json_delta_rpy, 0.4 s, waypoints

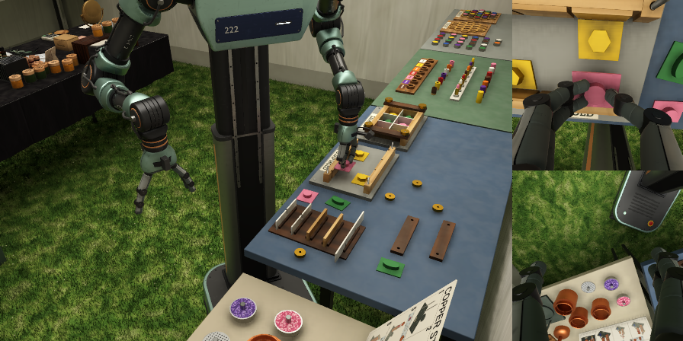R 268 -310 192, 0 0 -100, -38 92 0, 126, tips 0 -75 146, 12 74 147, -12 74 147. L 103 283 72, -3 3 -100, 68 -74 -4, 19, tips 0 17 145, 12 -18 146, -12 -19 146. Base. Camera 1248 -338 881, -81 22 -55, 29 96 -4

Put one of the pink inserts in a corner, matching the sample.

{"right": {"position": {"x": 0.7, "y": 0.4, "z": 0.0}, "rotation": {"roll": 0.0, "pitch": 0.1, "yaw": 0.0}, "middle": {"middle_x": 0.0, "middle_y": -0.1, "middle_z": 0.0}}, "left": {"position": {"x": 1.9, "y": -0.6, "z": -20.0}, "rotation": {"roll": -0.1, "pitch": 0.1, "yaw": 0.3}, "grip": 0.02, "thumb": {"thumb_x": 0.0, "thumb_y": -14.2, "thumb_z": -6.0}, "index": {"index_x": 0.0, "index_y": 11.0, "index_z": -4.0}, "middle": {"middle_x": 0.0, "middle_y": 12.9, "middle_z": -4.8}}}
